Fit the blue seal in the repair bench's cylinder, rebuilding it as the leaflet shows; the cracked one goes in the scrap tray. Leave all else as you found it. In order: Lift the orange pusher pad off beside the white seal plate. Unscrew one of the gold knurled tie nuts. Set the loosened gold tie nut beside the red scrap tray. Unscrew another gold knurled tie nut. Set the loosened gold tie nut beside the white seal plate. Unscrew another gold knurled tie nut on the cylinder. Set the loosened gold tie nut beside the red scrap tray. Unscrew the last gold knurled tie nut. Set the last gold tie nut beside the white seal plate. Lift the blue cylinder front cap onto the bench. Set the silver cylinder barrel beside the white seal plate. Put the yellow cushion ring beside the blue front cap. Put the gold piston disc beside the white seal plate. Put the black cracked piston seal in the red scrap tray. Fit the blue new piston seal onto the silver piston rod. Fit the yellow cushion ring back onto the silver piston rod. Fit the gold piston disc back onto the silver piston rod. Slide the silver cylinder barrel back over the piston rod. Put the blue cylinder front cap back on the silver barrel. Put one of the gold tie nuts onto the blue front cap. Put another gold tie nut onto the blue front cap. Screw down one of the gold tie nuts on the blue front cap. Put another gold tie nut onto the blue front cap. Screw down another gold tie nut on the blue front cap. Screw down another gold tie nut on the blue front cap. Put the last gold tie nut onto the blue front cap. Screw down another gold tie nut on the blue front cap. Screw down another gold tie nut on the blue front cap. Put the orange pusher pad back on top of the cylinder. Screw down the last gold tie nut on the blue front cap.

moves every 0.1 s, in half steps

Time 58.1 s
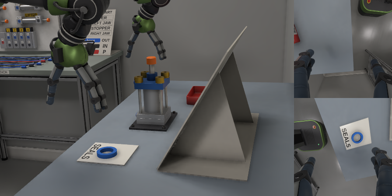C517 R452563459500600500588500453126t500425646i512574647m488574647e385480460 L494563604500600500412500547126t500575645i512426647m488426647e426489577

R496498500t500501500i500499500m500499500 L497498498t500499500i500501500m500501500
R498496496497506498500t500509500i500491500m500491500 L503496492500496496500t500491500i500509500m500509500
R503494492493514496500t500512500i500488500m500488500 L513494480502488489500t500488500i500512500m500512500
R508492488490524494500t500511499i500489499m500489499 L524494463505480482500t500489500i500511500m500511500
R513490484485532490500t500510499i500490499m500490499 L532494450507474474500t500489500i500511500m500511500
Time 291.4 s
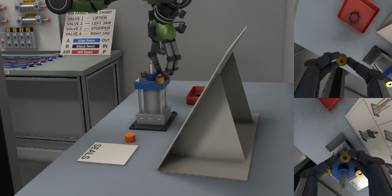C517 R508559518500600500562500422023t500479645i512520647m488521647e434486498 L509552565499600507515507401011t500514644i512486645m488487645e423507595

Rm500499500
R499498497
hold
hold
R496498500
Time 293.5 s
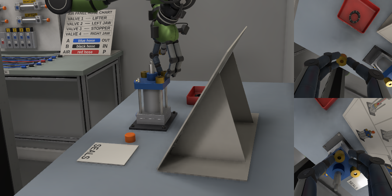C517 R510560516499600500563501422029t500473646i512520647m488520647e437484497 L509552565499600507514507401011t500514644i512486645m488487645e423507595

R533496531t500505499
R501496539t500508499
R464500527t500506499
R443498499t500501500
R439498473
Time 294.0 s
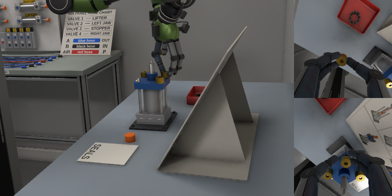C517 R509560521500600500562500422025t500480645i512520647m488524648e436484499 L510552565499600507514507401011t500514644i512486645m488487645e423507595

R448498459t500499500m500497499
R479500455m500495498
R506500461m500498499
R528498487i500496499
R535498513
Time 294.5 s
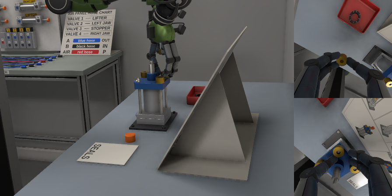C517 R507560514500600500562500422023t500479645i512520647m488520646e433488496 L509552565499600507515507401011t500514644i512486645m488487645e423507595

R543500523
R551498521
R533496531
R503496540t500508498
R466498528
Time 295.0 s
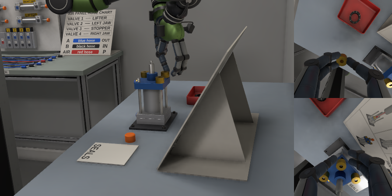C517 R513560521499600500562500422023t500479645i512520647m488520646e442479499 L510552565499600507514507401011t500514644i512486645m488487645e423507595

R443498499t500501500
R440498471
R446498458
R478500457
R505502463i500496499
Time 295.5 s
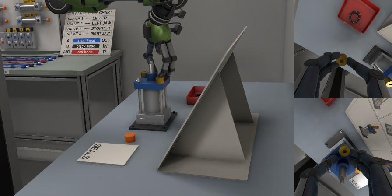C517 R505560515500600500562500422024t500479645i512522647m488520646e430490497 L509552565499600507514507401011t500514644i512486645m488487645e423507595

R528500487i500496499
R535498513
R544498521
R551496521i500501500
R534496529i500501500
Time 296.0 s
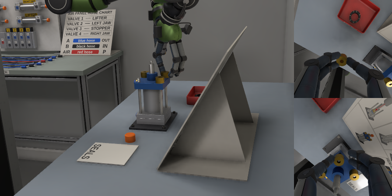C517 R512560517499600500563501422030t500473647i512520647m488520646e440481498 L509552565499600507514507401011t500515644i512486645m488487645e423507595

R501496539t500508498
R466498528t500507498
R444498502t500501499
R440498471t500499500
R447500456
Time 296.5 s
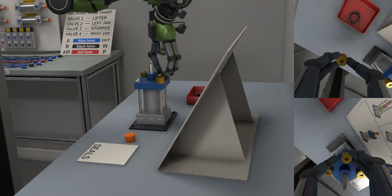C517 R507560519501600500562500422026t500480645i512523647m488523647e433487499 L509552565499600507514507401011t500515644i512486645m488487645e423507595

R477500454i500499500
R507500464
R528498490i500496499
R535498513i500499500
R544500521
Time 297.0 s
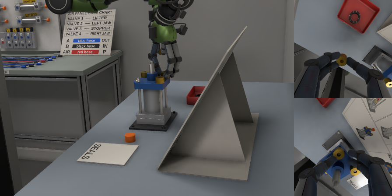C517 R508560515499600500562501422026t500476646i512520647m488520646e434486497 L509552565499600507514507401011t500515644i512486645m488487645e423507595

R551498521t500501500
R534496529t500505500
R501496539t500508499
R464498527
R442498501t500501500
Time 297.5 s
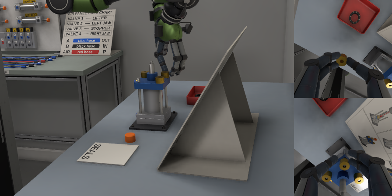C517 R511560522500600500562500422023t500480646i512520647m488521646e440481500 L510552565499600507514507401011t500515644i512486645m488487645e423507595

R439498473t500499500
R448500459
R479500455
R506502461i500495499
R528498487i500495499
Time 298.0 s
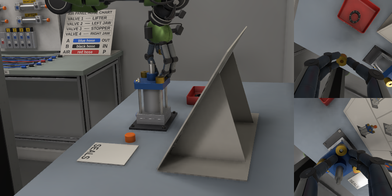C517 R506560514500600500562500422024t500479646i512521647m488520646e431489496 L509552565499600507515507401011t500515644i512486645m488487645e423507595

R535498513i500498499
R543498523
R551496521i500501500
R534496529t500505499i500501500
R503496540t500508498
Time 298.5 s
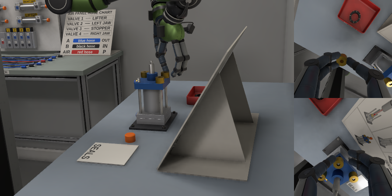C517 R514560519500600500562500422025t500477646i512520646m488520646e442478498 L509552565499600507515507401011t500515644i512486645m488487645e423507595

R466500528t500506498
R446498503t500501499
R458496480t500499500
R476498478
R494498484
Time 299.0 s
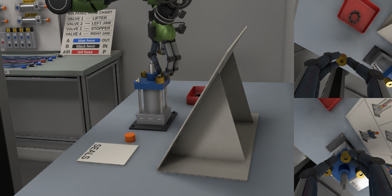C517 R508560519500600500562500422024t500479645i512520646m488521647e434487498 L509552565499600507514507401011t500515644i512486645m488487645e423507595

hold
Rm500499500
hold
R498498499
hold
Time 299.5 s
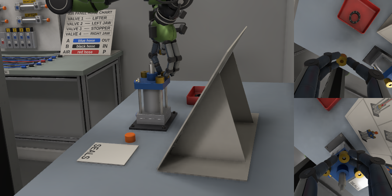C517 R508560518500600500562500422024t500479645i512520646m488520646e434486498 L509552565499600507514507401011t500515644i512486645m488487645e423507595

R496498500499500497500
R497500501496500495500
R497502501493500493500
R497504501490500494500
R497502501492494495500
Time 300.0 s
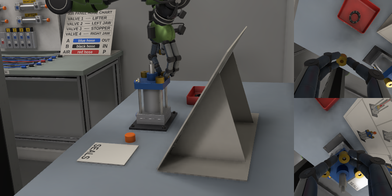C517 R508561518503600496562495422023t500479645i512520646m488520646e432488499 L509552565499600507514507401011t500515644i512486645m488487645e423507595

R497500501495486497500
R497500498498482499500
hold
R497500498t500499501
hold
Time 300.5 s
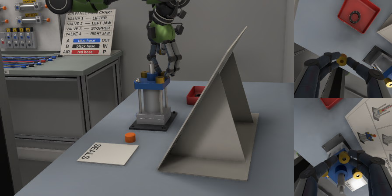C517 R508561518504600495569493427024t500479645i512520646m488520646e433487500 L509552565499600507514507401011t500515644i512486645m488487645e423507595

Rt500504500i500495500m500496500
hold
Rt500505500m500496500
Rt500503499i500498499m500498499
Rt500513494i500490496m500489496
Rt500525487i500480491m500480491
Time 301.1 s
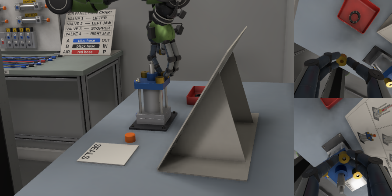C517 R508561518504600495569493427015t500484644i512516646m488516646e433487500 L509552565499600507514507401011t500515644i512486645m488487645e423507595

Rt500529483i500476489m500476489
Rt500529482i500475488m500476488
Rt500530482i500474487m500475488
hold
R498496499501522498500
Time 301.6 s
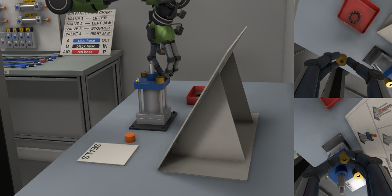C517 R508561518504600495568493427011t500486643i512515645m488514645e433487500 L509552565499600507514507401011t500515644i512486645m488487645e423507595

R500496500501562498500
R500496500501600498500
R501496498500622500500
R500496500502608501500t500516493i500486495m500487495
R498496499503568499500t500501500i500500501m500500501
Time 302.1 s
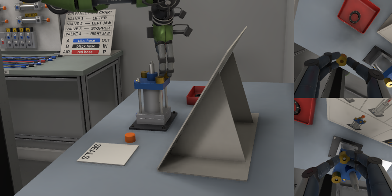C517 R509561519500600493507493401012t500486643i512515646m488515646e424494498 L509552565499600507515507401011t500515644i512486645m488487645e423507595

R498496499t500499500i500502500m500501500
Rt500498500i500503500m500502500
Rt500498499m500501499
hold
hold
Ri500500499
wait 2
R496484500
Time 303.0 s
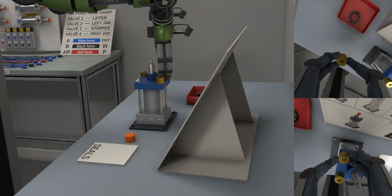C517 R509561519500600493499493400018t500482643i512518645m488517646e422495497 L509552565499600507514507401011t500515644i512486645m488487645e423507595

R496458500500502500500
R494436487500506500500
R488428466500512500500t500500501i500501501m500502500
R478446434500518500500t500493502i500506501m500507501 L490496489500496500500
R468478401499524502500t500492502i500507501m500507501 L477494466500492500500
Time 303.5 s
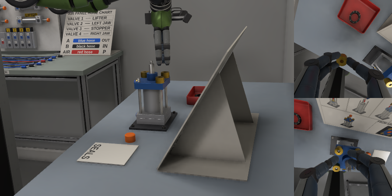C517 R507550514500600494494494400021t500481644i512519646m488519646e419497496 L509552565499600507515507401011t500515644i512486645m488487645e423507595

R454508380499526502500m500506501 L459490438500486500500
R439522373500528500500 L444484414500482500500
R423528379500530500500 L437482398500478500500
R408530391500530500500t500499500 L436482390500476500500
R406546409497530501500 L442482384500476500500
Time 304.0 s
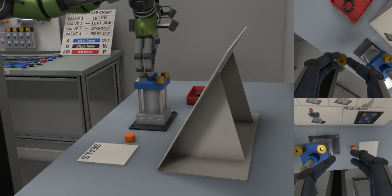C517 R494554489498600494473494404033t500474645i512525646m488525647e405503488 L499549548498600507528508404011t500515644i512486645m488487645e417508594

R416572427497528501500 L449482379500476500500
R440600449497524501500 L460482377500476500500
R463622472500518500500 L471482375500474500500
R484622487500512500500 L481486374500474500500
R495606497500508500500 L485492376500476500500
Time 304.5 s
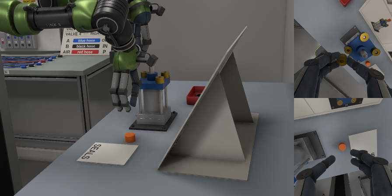C517 R482574478497600494458494410034t500474645i512525646m488525647e394506488 L491546521496600508545509411011t500515644i512486645m488487645e420507587

R497574501498506499500 L488508397500478500500
R498540503 L491530432498484499500
L493538467498490499500
L495528490
L498510499498498499500
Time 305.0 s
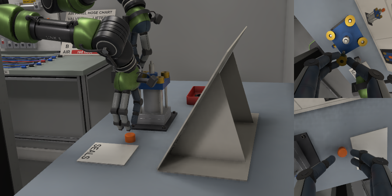C517 R482584478497600494456493411034t500474645i512525646m488525647e395506488 L489551507495600508555509417011t500515644i512486645m488487645e423505580

L499502502
hold
hold
hold
R497498501
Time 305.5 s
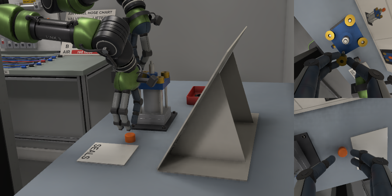C517 R482584478497600494456493411034t500474645i512525646m488525647e395506488 L489552507496600507555509417011t500515644i512486645m488487645e423505580

L498498503
L500498504
hold
hold
hold
R499514502
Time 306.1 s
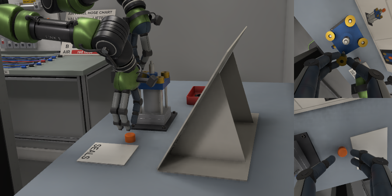C517 R482584478497600494456493411034t500474645i512525646m488525647e395506488 L490552507496600507555508417011t500515644i512486645m488487645e423505580

R499528502
R499536502
R499532502
R497528501
R497524501
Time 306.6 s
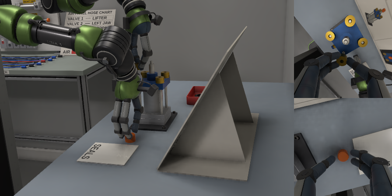C517 R482590478497600494455493411034t500474645i512525646m488525647e397505487 L490552507496600507555508417011t500515644i512486645m488487645e423505580

R497516501
hold
hold
Rt500503501i500497501m500496500
Rt500509501i500491501m500495500
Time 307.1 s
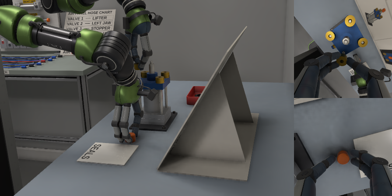C517 R482593478497600494455493411033t500474645i512525646m488524647e398505487 L490552507496600507555508417011t500515644i512486645m488487645e423505580

Rt500504500i500495500m500495500
Rt500506500i500494500m500495500
Ri500498500m500495500
Rt500511496i500491497m500493497
Rt500518492i500485494m500487495
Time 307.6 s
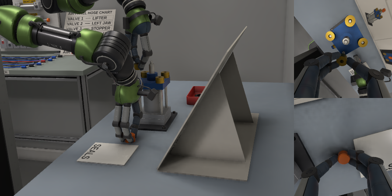C517 R482593478497600494456493411020t500481646i512519647m488518647e398505487 L490552507496600507555508417011t500515644i512486645m488487645e423505580

Rt500521490i500482493m500485494
Rt500519491
Rt500519492i500481493m500483494
R499500502t500520491i500481492m500483493
hold
hold
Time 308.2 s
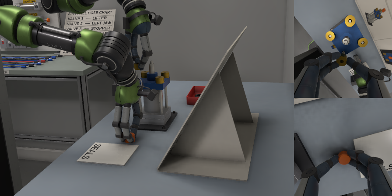C517 R482593478497600494456493411017t500483644i512518647m488518646e398505487 L490552507496600507555508417011t500515644i512486645m488487645e423505580

R499498502
hold
R499490502 Lt500476489i500524487m500522489
R499482502
R497468501
R497458501
R497466501 Lt500476488i500522489m500520490
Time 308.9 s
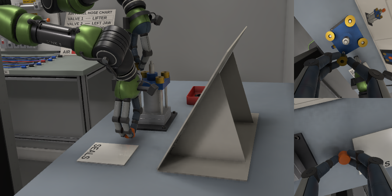C517 R482588478497600494456493411017t500483644i512518647m488518646e396506487 L490552507496600507555508417011t500515644i512487645m488487645e423505580

hold
Lt500476489
hold
hold
R499498502
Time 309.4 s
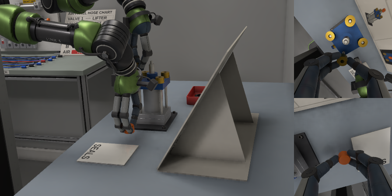C517 R482586478497600494456493411017t500483644i512518647m488518646e395506487 L490552507496600507555508417011t500515644i512487645m488487645e423505580

Li500521490m500519491
hold
R501498503
hold
R501498503
Ri500480492m500482493
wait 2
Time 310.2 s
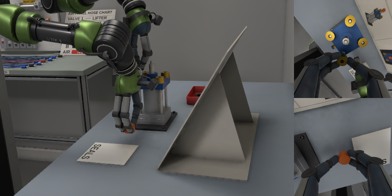C517 R483586479497600494456493411017t500483644i512518647m488518646e396506487 L490552507496600507555508417011t500515644i512487645m488487645e423505580

R495470492
R495440482
R492404471
R489384465t500521490i500479491m500481492 Lt500477489i500520490
R488370459t500524488i500477490m500479491
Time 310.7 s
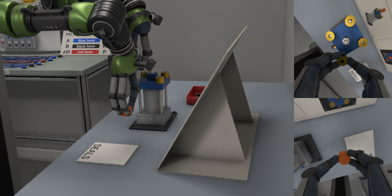C517 R482570474498600494456493411017t500483644i512518646m488518646e393506487 L490552507496600507555508417012t500515644i512487645m488487645e423505580

R488366456t500527486i500475488m500477489
R488366456i500474488m500476489
R488370459t500527486
R491388466t500528485i500474488m500475489
R491410473
